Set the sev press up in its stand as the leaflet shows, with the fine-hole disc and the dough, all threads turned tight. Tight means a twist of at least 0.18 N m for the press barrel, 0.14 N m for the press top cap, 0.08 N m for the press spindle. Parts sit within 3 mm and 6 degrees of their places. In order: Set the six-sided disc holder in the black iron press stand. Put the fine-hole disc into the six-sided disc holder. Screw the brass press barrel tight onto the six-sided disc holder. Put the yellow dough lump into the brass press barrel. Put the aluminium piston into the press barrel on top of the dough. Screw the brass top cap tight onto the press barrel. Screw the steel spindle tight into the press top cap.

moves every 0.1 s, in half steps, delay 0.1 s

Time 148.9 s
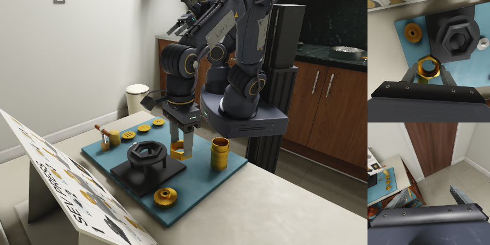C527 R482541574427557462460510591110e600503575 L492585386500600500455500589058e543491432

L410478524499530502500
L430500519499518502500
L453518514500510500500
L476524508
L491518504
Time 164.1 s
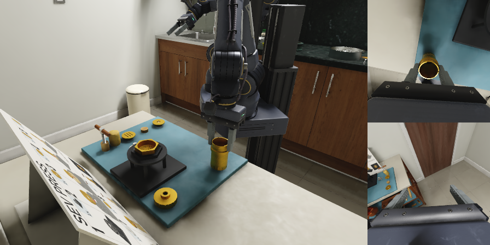C527 R482541574427557462460510591110e600503575 L526593397500600500418500558049e534485458

L457442496
L430434492500502500500e460510531
L409432490500504500500e445518529
L398436489e438524520
L394440489500504500500e432532515
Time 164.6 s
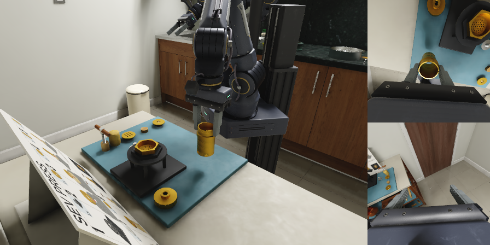C527 R482541574427557462460510591110e600503575 L510578395500600500419500559049e523488465

L392446488499504502500
L391454490499504502500
L402464491
L413476490500502500500
L433496491
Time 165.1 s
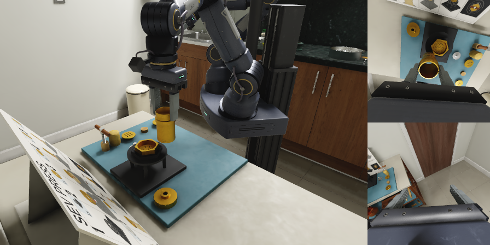C527 R482541574427557462460510591110e600503575 L483566392500600500421500561049e510496463

L452510494
L472516497
L491512500
L502506501
L502500501
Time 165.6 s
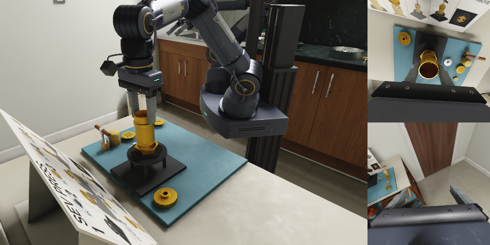C527 R482541574427557462460510591110e600503575 L474570391500600500421500561049e505500461

L502498501
hold
hold
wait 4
L504494502
hold
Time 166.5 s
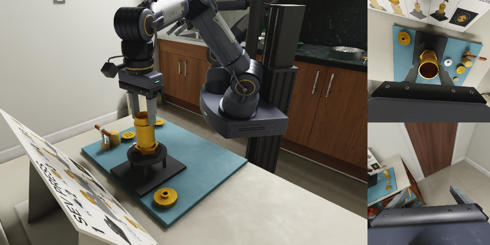C527 R482541574427557462460510591110e600503575 L474570391500600500421500561049e506500461

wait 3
L502498501
L503500499
L503504499
L502506501
L501508503
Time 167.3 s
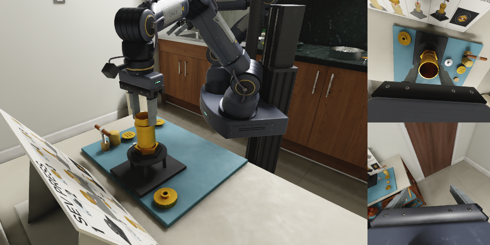C527 R482541574427557462460510591110e600503575 L474571390500600500421500562049e505500461

L502508501
L502508501
L502508501
L502508501
L502506501
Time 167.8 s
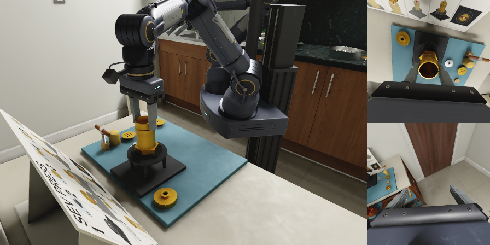C527 R482541574427557462460510591110e600503575 L474574391500600500421500562049e504501461

L504502502
L502496501
hold
hold
hold
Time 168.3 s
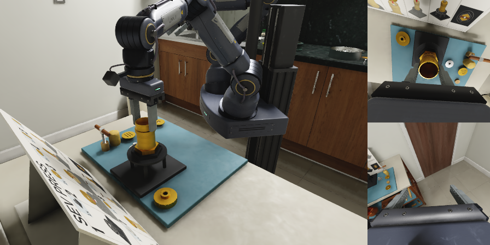C527 R482541574427557462460510591110e600503575 L474574391500600500421500562049e504501461

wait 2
L504498502500548500500
L504498502500594500500
L502498501502618501500
L502498501502618501500
L502498501502620501500
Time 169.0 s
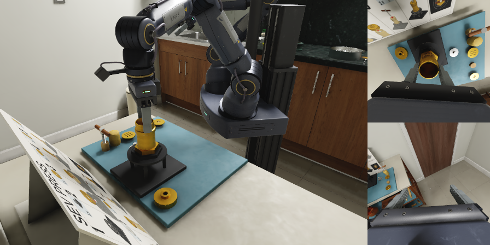C527 R482541574427557462460510591110e600503575 L474574391500600500482500598049e512496456

L502498501500620500500
L502498501502620501500
L502498501502616501500
L502498501500616500500
L502498501500620500500
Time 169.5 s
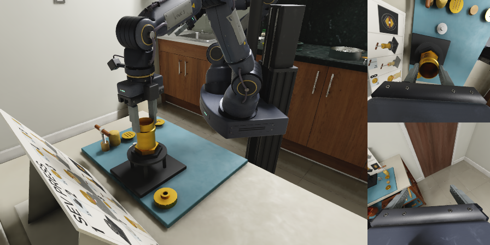C527 R482541574427557462460510591110e600503575 L474575391500600500577500564049e521492449

L502498501501620498500e521496477
L502498501501618498500
L504498500501616498500
L504498500500618500500
L504498500500618500500
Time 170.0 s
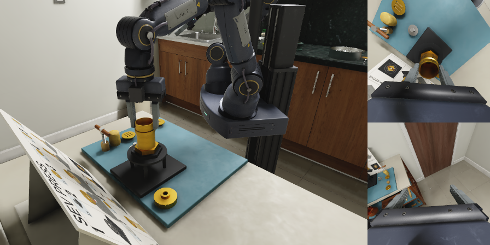C527 R482541574427557462460510591110e600503575 L474575391499600500594501465049e527491443

L503498499501620498500
L503498499501620498500
L502498501498618499500
L502498501498620499500
L503498499498620499500
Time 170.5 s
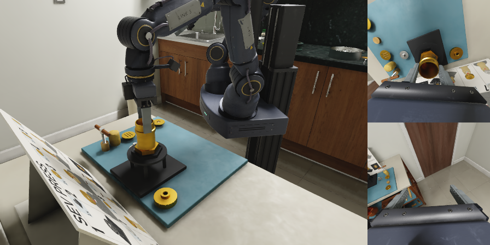C527 R482541574427557462460510591110e600503575 L474575391500600500515500401049e531491438

L503498499500618500500e506502492
L502498501498620499500
L502498501498618499500
L502498501498618499500
L502498501500618500500
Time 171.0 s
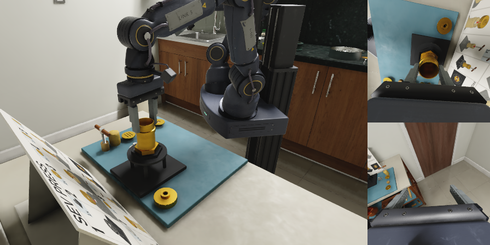C527 R482541574427557462460510591110e600503575 L474575391500600500422500437049e534492435

L502498501500618500500
L502498501500618500500
L502498501500618500500
L502498501500618500500
L502498501500614500500
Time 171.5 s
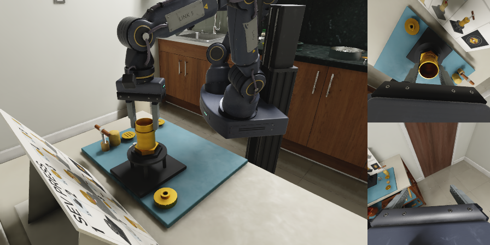C527 R482541574427557462460510591110e600503575 L474575391500600500407500537049e536493432

L502496501500586500500
L502500501500552500512
L502500501500528500500
L502500501500514500500
hold
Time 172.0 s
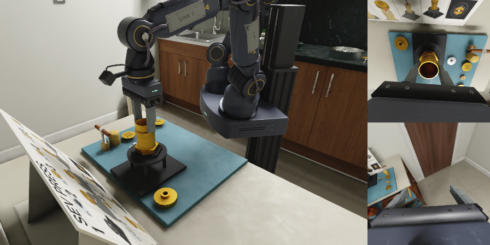C527 R482541574427557462460510591110e600503575 L474575391500600500433500575061e537493431

L502498501
hold
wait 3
L501498503500454500500
L502498501500406500500
L501500503499382502500
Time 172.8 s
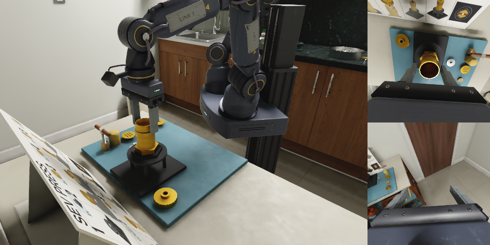C527 R482541574427557462460510591110e600503575 L474575391500600500414500552061e537493431

L502500501499380502500
L502498501500380500500e487496516
L502498501500380500500
L499498502500382500500
L501498503500380500500
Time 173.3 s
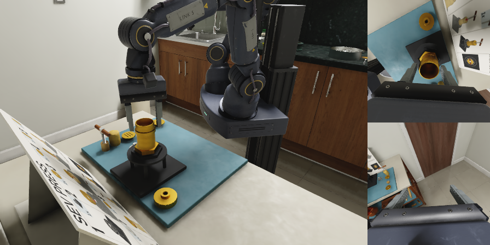C527 R482541574427557462460510591110e600503575 L474575391500600500413500450061e534492435

L502498501500380500500
L501498503500380500500
L502500501500382500500
L502500501500382500500
L501500503500380500500
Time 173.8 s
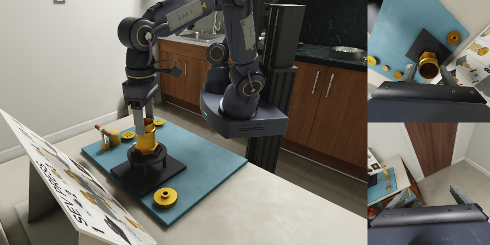C527 R482541574427557462460510591110e600503575 L474575391500600500501500400061e532492438

L499498502500382500500e481500520
L500498500500382500500
L500498500500382500500
L501498503500382500500
L501498503500380500500
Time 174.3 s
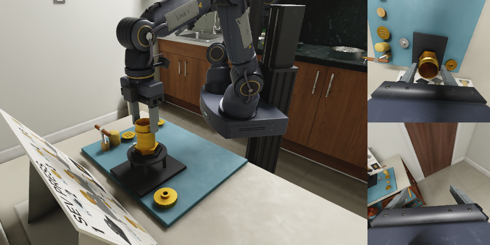C527 R482541574427557462460510591110e600504575 L474575391500600500588500452061e527492442

L502498501500382500500
L502500501500380500500e474502525
L502500501499382502500
L499500502500382500500
L500498500500380500500
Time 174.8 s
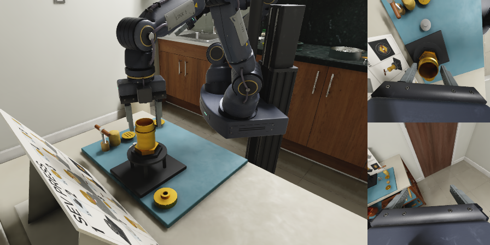C527 R482541574427557462460510591110e600503575 L474575391500600501585500553061e521492448

L500498500500382500500
L502498501498380499500
L502498501500380500500
L502500501500380500500e461518532
L502500501500380500500
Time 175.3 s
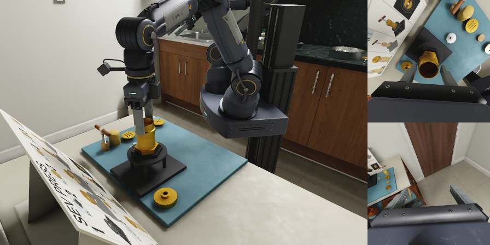C527 R482541574427557462460510591110e600503575 L474575391500600501496499600061e513495455

L502500501498382499500
L502498501500384500500
L502498501500414500500
L502498501500446500476
L502498501500474500500
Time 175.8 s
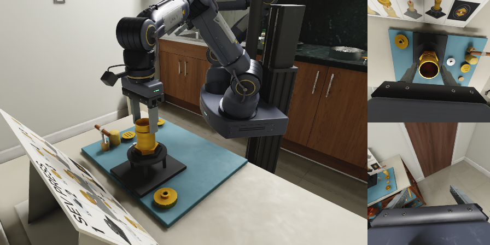C527 R482541574427557462460510591110e600503575 L474575391500600500424500565061e505500460

L502500501500488500500
hold
hold
hold
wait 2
L502500501500544500500
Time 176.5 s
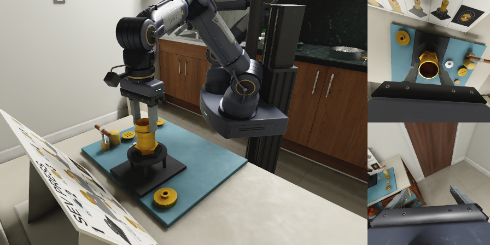C527 R482541574427557462460510591110e600503575 L474575391500600500420500560049e505500461

L502500501500590500500
L502500501500612500500
L502500501500614500500
L502500501500616500500
L502500501500614500500
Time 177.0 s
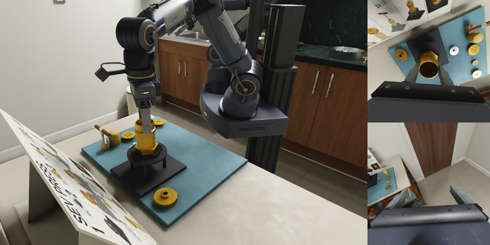C527 R482541574427557462460510591110e600503575 L474575391500600500488500599049e514495455

L502500501502614501500e529488474
L502500501502612501500
L501500503500612500500
L501500503500614500500
L502500501502614501500
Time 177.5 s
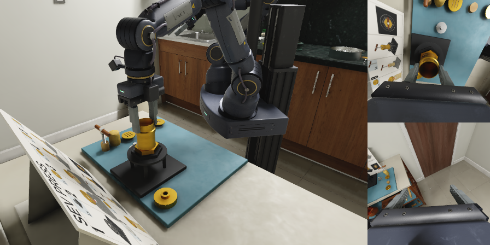C527 R482541574427557462460510591110e600503575 L474575391500600500578500563049e521492448

L502500501503614499500
L504500502501614498500
L504498502500614500500
L504498502501616498500
L504498502501614498500
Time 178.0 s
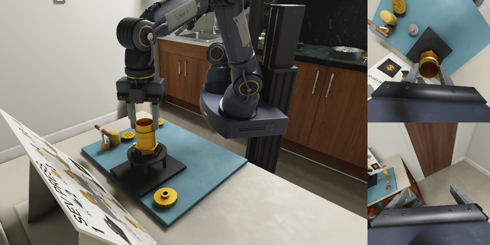C527 R482541574427557462460510591110e600503575 L474575391499600500594500467049e528491442

L504498502501612498500
L504498502501614498500
L504498502501616498500
L504498500501614498500e507502490
L504498500499614497500
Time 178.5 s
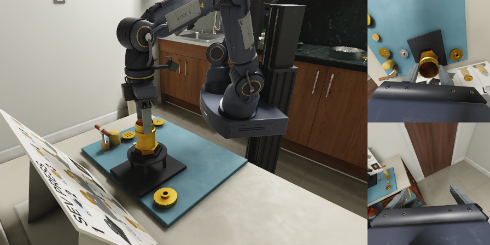C527 R482541574427557462460510591110e600503575 L474575391500600500521500402049e531492438

L504498500498614499500
L504498500498614499500
L505498498499612497500
L504498500499614497500
L505498498498616499500
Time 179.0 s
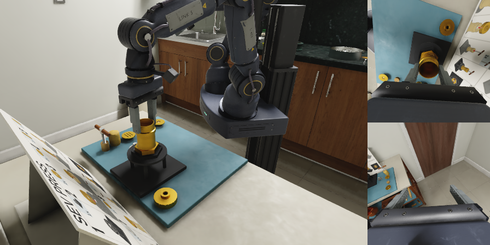C527 R482541574427557462460510591110e600503575 L474575391500600500429500429049e534492435

L503498499498616499500
L503498499498614499500
L503498499498614499500
L503498499500610500500
L503498499500592500500
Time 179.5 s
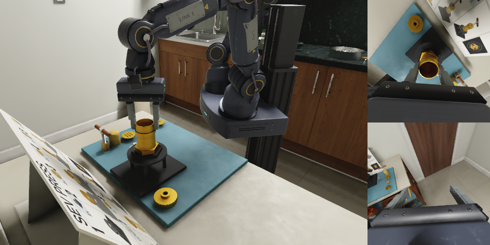C527 R482541574427557462460510591110e600503575 L474575391500600500403500523049e536493432

L503498499498568499500
L503498499498550499500
L503498499500536500500
L503498499500522500500
hold
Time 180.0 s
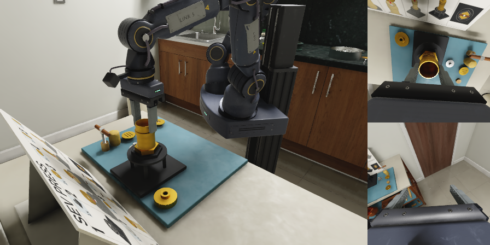C527 R482541574427557462460510591110e600503575 L474575391500600500425500566049e537493431

L503498499
hold
L503498499500506500512
hold
hold
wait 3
